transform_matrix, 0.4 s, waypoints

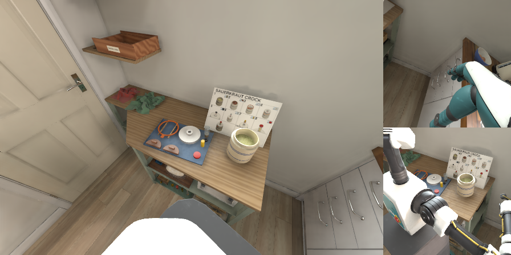R 439 -409 1068, 0 0 -100, 100 0 0, 96, tips 15 -12 123, 21 106 124, 4 100 125, -13 104 122, -28 104 103. Base. Head 40 47. Camera 53 45 1534, 52 44 -73, 64 -77 -1
matrix: 0.000 1.000 0.001 0.439 1.000 0.000 0.002 -0.409 0.002 0.001 -1.000 1.068; gripper: 0.096; thumb: 0.015 -0.012 0.123; index: 0.021 0.106 0.124; middle: 0.004 0.100 0.125; ring: -0.013 0.104 0.122; little: -0.028 0.104 0.103
base: 0.000 0.000 0.000
head: 0.690 0.822

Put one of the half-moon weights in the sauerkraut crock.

matrix: 0.000 1.000 0.000 0.439 1.000 0.000 0.001 -0.409 0.001 0.000 -1.000 1.068; gripper: 0.072; index: 0.016 0.106 0.124; middle: 0.006 0.043 0.079; ring: -0.010 0.039 0.070; little: -0.020 0.038 0.064
